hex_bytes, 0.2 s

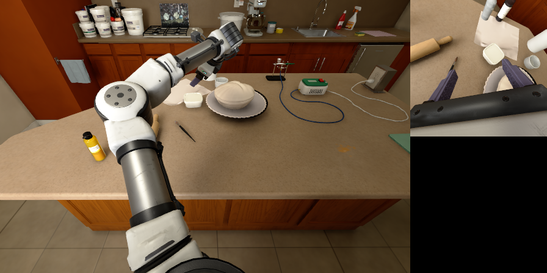R -29 289 694, -44 70 56, 36 -43 83, 89. Base. Head 0 42. Camera 1477, 0 67 74, 100 0 0

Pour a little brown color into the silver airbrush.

9AB72B90D84E92791F31F800800800800800
